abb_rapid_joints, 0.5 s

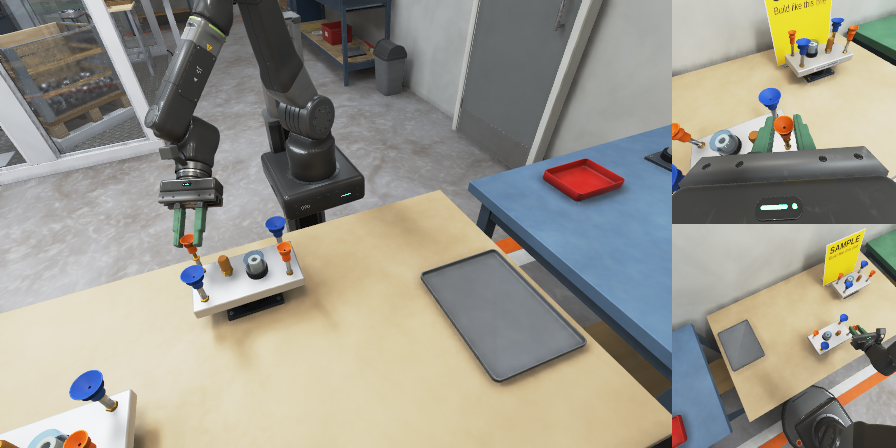R joints 63 27 107 96 34 59, 392 -365 1027, 78 -32 -53, -38 -92 0, 26. Torso joints 489. Base. Camera 960 -266 1479, -71 25 -66, 39 92 -6
MoveAbsJ [62.9,26.6,106.6,95.8,33.6,58.8], vmax, fine, tool0;
g_MoveTo 26.2;
Set_torso [489.4];
Set_base [0.0,0.0,0.0];

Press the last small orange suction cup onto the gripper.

MoveAbsJ [63.4,28.3,107.1,98.5,34.3,55.2], vmax, fine, tool0;
g_MoveTo 16.2;
Set_base [0.0,-0.1,0.0];
